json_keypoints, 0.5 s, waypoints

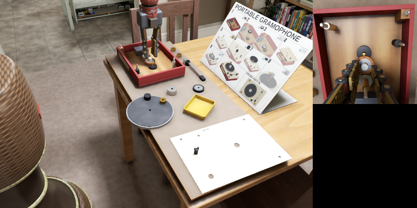R 681 138 108, 0 1 -100, -100 1 0, 26. Base. Camera 294 -766 658, 32 69 -65, 91 -42 0
{"arm": {"points": [680.7, 137.6, 228.2, 703.8, 138.1, 108.2, 657.4, 138.6, 108.3]}, "base": [0.0, 0.0, 0.000]}

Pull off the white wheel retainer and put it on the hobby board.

{"arm": {"points": [680.3, 137.2, 207.8, 703.2, 137.6, 87.7, 656.8, 138.1, 87.9]}}
